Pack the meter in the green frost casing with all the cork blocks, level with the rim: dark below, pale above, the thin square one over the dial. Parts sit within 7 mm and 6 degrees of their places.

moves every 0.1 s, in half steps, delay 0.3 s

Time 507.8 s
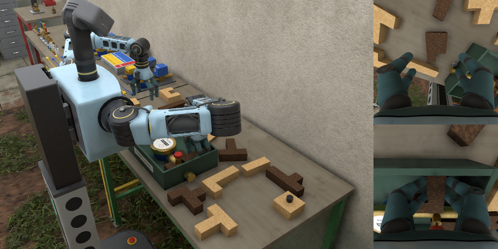C532 R506706521500600500556500417034t519476631i519526631m481526631r481475631e524625451 L449678599500600500584500446084t519550631i519450631m481450632r481550631e375619619

Rm500502500r500498500
Rr500499500
hold
hold
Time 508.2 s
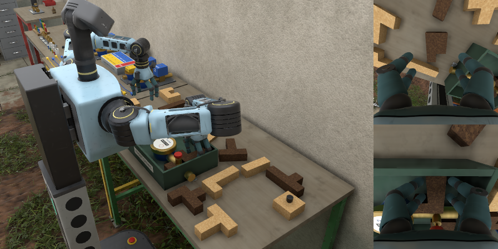C532 R506706521500600500556500417045t519470631i519531631m481530631r481470631e524625451 L449678599500600500584500446084t519550631i519450631m481450632r481550631e375619619

R500462497
R500428497e494464488
R500400497
R497402498
R497428498
R498462499
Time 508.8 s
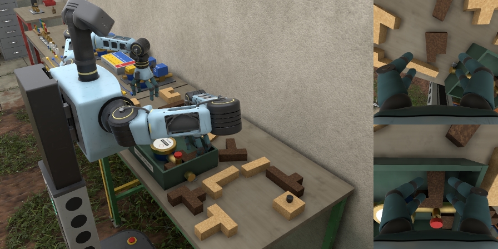C532 R506699520500600500556500417045t519470631i519531631m481530631r481470631e523623450 L449678599500600500584500446084t519550631i519450631m481450632r481550631e375619619

hold
hold
hold
hold
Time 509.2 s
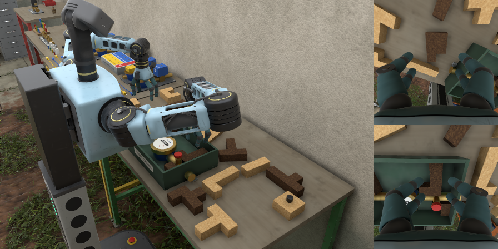C532 R506688520500600500556500417045t519470631i519531631m481530631r481470631e522617448 L449678599500600500584500446084t519550631i519450631m481450632r481550631e375619619

R484510521492500494500i500499500
R469522544483502489500
R452540566475502483500
R447552573473502482500
R457554556479502484500
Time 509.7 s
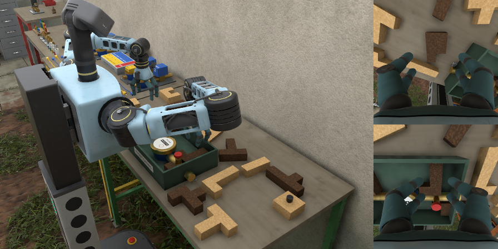C532 R505689522501600498556497417045t519470631i519531631m481530631r481470631e522617454 L449678599500600500584500446084t519550631i519450631m481450632r481550631e375619619

R475546529
R491532508
R498520499
R500510497
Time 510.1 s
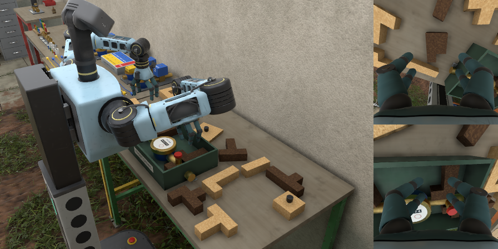C532 R498696532509598484554481418044t519470631i519530631m481530631r481470631e520618473 L449678599500600500584500446084t519550631i519450631m481450632r481550631e375619619

hold
hold
hold
hold
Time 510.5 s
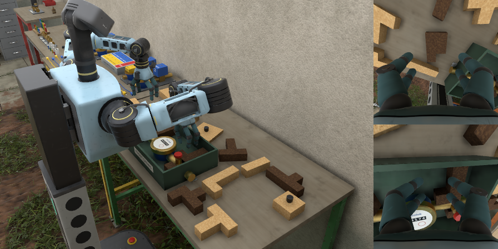C532 R497701533511598482553479418044t519470631i519530631m481530631r481470631e519620477 L449678599500600500584500446084t519550631i519450631m481450632r481550631e375619619

hold
hold
R500514497
R500528497
R500536497
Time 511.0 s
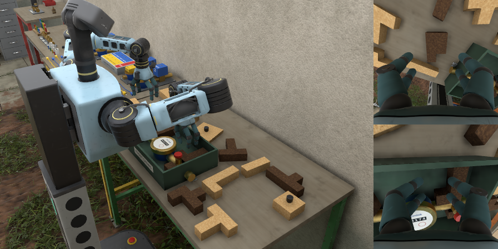C532 R497701533511598483553479418044t519470631i519530631m481530631r481470631e519620477 L449678599500600500584500446084t519550631i519450631m481450632r481550631e375619619

R499534494e500512507
R508522483500500500500
R518510471
R524502458
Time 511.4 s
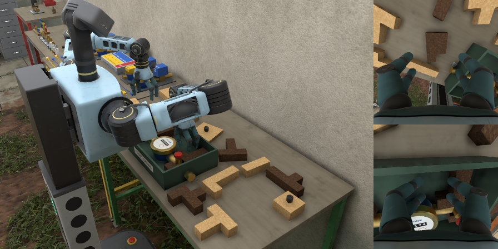C532 R497705533511598482553479418044t519470631i519530631m481530631r481470631e519622477 L449678599500600500584500446084t519550631i519450631m481450632r481550631e375619619

R528500454
R526500457
R520500465
R513500477
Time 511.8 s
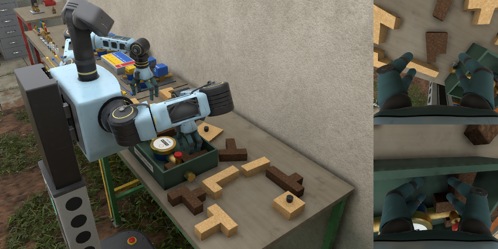C532 R500707528511598482553479418044t519470631i519530631m481530631r481470631e521622472 L449678599500600500584500446084t519550631i519450631m481450632r481550631e375619619

R504496488
R501474496
R499450502
R499424502
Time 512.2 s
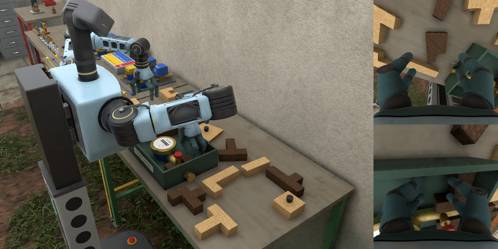C532 R503707523511598483553479418044t519470631i519530631m481530631r481470631e522622468 L449678599500600500584500446084t519550631i519450631m481450632r481550631e375619619

R497410500
R498410499
R498422499
R500450497
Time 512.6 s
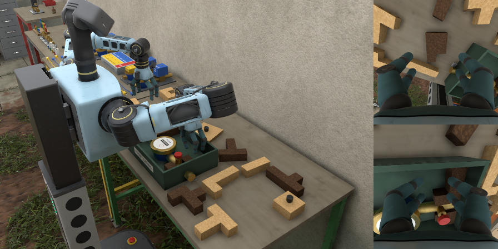C532 R503699524511598483553479418044t519470631i519530631m481530631r481470631e522619466 L449678599500600500584500446084t519550631i519450631m481450632r481550631e375619619

R500474497
hold
hold
hold
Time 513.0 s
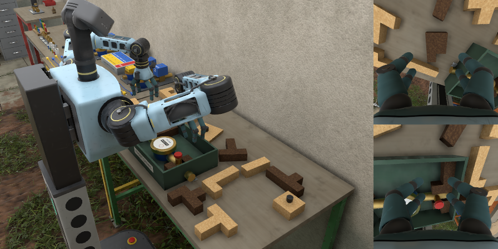C532 R503687524511598483553479418044t519470631i519530631m481530631r481470631e521613463 L449678599500600500584500446084t519550631i519450631m481450632r481550631e375619619

R509496472502500501500t500494500i500506500m500506500r500494500e502494468 L523512520500506500500t500494500i500506500m500505500r500494500
R520492445505500504500t500482500i500518500m500518500r500482500e503494434 L550524543500514500500t500488500i500512500m500511500r500488500
R531488420506500505500t500471500i500530500m500529500r500471500 L580540569500524500500t500488500i500512500r500488500
R535488408508500506500t500469499i500534498m500534498r500466498 L598548586500530500500t500488500i500512500m500511500r500488500
R536488404508500506500t500478498 L608554596501534498500t500495500i500510500m500511500r500490500
